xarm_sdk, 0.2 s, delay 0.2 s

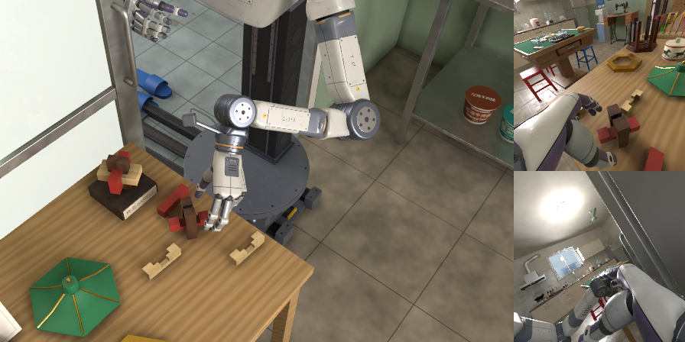R 321 -2 280, -29 94 -15, 86 33 39, 96, tips 15 -12 123, 21 106 124, 4 106 125, -13 107 122, -28 104 102. L 579 283 63, 37 -24 -90, -59 -81 -2, 77, tips 15 -1 125, 24 -92 126, 7 -93 125, -10 -40 66, -21 -39 60. Camera 1147 766 1089, -54 -34 -77, -58 82 5
right.set_servo_cartesian([320.7, -1.6, 279.7, 110.8, -65.4, 178.2])
right.set_gripper_position(850)
right.move_thumb(14.9, -12.0, 123.1)
right.move_index(21.1, 105.6, 124.2)
right.move_middle(3.9, 106.3, 125.3)
right.move_ring(-12.6, 106.7, 121.6)
right.move_little(-28.1, 104.4, 102.2)
left.set_servo_cartesian([578.5, 283.3, 63.0, -178.7, -26.2, -36.5])
left.set_gripper_position(681)
left.move_thumb(14.7, -0.6, 124.6)
left.move_index(23.9, -92.3, 125.5)
left.move_middle(6.7, -92.7, 125.2)
left.move_ring(-9.7, -40.1, 66.1)
left.move_little(-21.3, -38.7, 59.7)

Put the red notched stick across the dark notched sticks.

right.set_servo_cartesian([320.8, -1.7, 279.7, 110.8, -65.4, 178.1])
left.set_servo_cartesian([603.6, 266.0, 88.2, -179.7, -25.0, -36.9])
left.move_thumb(14.8, -0.7, 124.6)
left.move_index(23.8, -92.5, 125.5)
left.move_middle(6.7, -92.9, 125.2)
left.move_ring(-9.8, -40.2, 65.6)
left.move_little(-21.1, -38.7, 59.7)
